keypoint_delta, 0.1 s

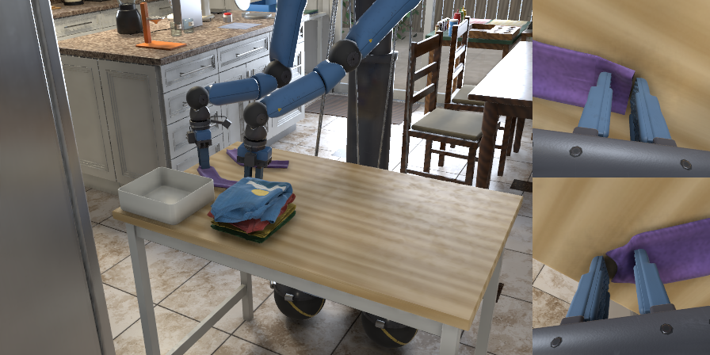R -232 711 1706, 2 100 -7, 29 -7 -95, 28. L -64 711 1530, -8 100 2, 95 9 -31, 22. Base. Camera 1505, -1 41 91, 100 3 0

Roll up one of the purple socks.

R500501499502500495499501505 L499501501497500501505501498 B500500500
